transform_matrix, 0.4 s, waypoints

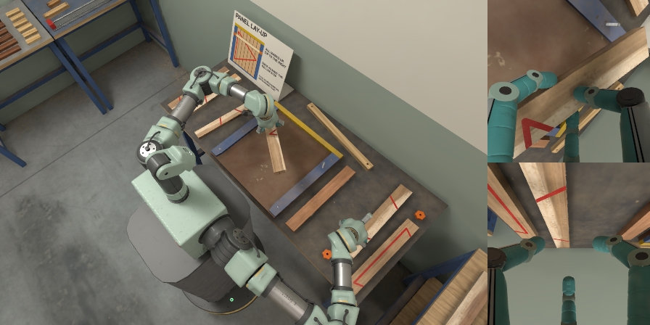R 482 -422 987, 68 0 -73, 37 87 34, 66, tips 0 -41 146, 35 21 147, -35 20 147. L 519 119 1053, 28 15 -95, 40 88 26, 34, tips 0 15 140, 30 -7 145, -28 -10 145. Base. Camera -11 -448 2163, 26 40 -88, 75 -66 -8
right matrix: -0.637 0.365 0.679 0.482 0.499 0.867 0.001 -0.422 -0.588 0.339 -0.734 0.987; gripper: 0.066; thumb: 0.000 -0.041 0.146; index: 0.035 0.021 0.147; middle: -0.035 0.020 0.147
left matrix: -0.870 0.402 0.284 0.519 0.454 0.879 0.146 0.119 -0.191 0.256 -0.948 1.053; gripper: 0.034; thumb: 0.000 0.015 0.140; index: 0.030 -0.007 0.145; middle: -0.028 -0.010 0.145
base: 0.000 0.000 0.000

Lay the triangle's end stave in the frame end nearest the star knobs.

right matrix: -0.637 0.366 0.678 0.482 0.500 0.866 0.002 -0.422 -0.587 0.340 -0.735 0.987; index: 0.036 0.022 0.147
left matrix: -0.990 -0.130 0.048 0.486 -0.117 0.970 0.213 0.097 -0.075 0.205 -0.976 1.024; gripper: 0.020; index: 0.004 -0.003 0.135; middle: -0.005 -0.003 0.136
